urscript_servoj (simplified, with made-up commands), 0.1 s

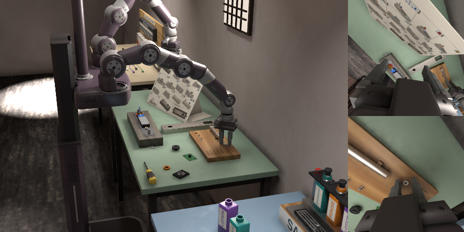R joints 2 75 28 33 0 44 -53, 580 -211 42, 1 0 -100, 78 -63 1, 30. L joints 15 27 2 109 0 41 32, 434 288 314, -1 -1 -100, 73 -68 0, 94. Torso joints 857. Base. Camera -131 -1965 938, 23 90 -38, 97 -25 0
right: servoj([0.0424, 1.3057, 0.4816, 0.5694, -0.0013, 0.7765, -0.9289])
right: rq_move(173)
left: servoj([0.2644, 0.4794, 0.0431, 1.9070, 0.0086, 0.7193, 0.5525])
left: rq_move(0)
set_torso([0.857])
set_base([0.000, 0.000, 0.0000])

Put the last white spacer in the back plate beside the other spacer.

right: servoj([0.0432, 1.3136, 0.4819, 0.5665, -0.0019, 0.7698, -0.9294])
left: servoj([0.2645, 0.4787, 0.0433, 1.9079, 0.0085, 0.7188, 0.5524])
set_base([0.000, 0.000, 0.0001])
